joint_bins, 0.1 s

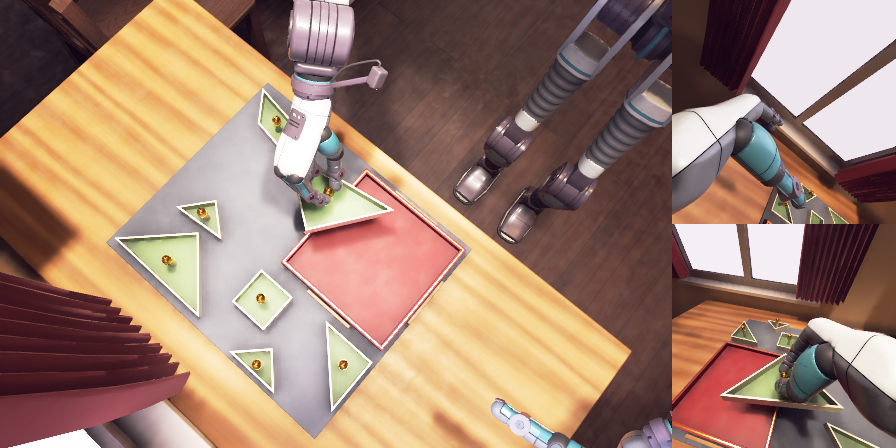R joints 29 64 -18 123 56 -56 52, 608 -281 144, 3 44 -90, 100 -5 0, 2, tips 21 40 153, 24 71 155, 9 55 79. L joints 67 50 -47 114 -138 54 -61, 785 125 314, 37 -83 -42, -82 -50 26, 119, tips 21 14 152, 30 -130 154, 6 -130 154. Torso joints 515. Camera 809 -103 977, -19 -15 -97, -64 77 1

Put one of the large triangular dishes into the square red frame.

133 120 122 132 121 121 132 0 128 128 128 128 128 128 128 128 128 128 128 128 128 128 128 128 255 128 128 128 128 128 128 128 128 128 128
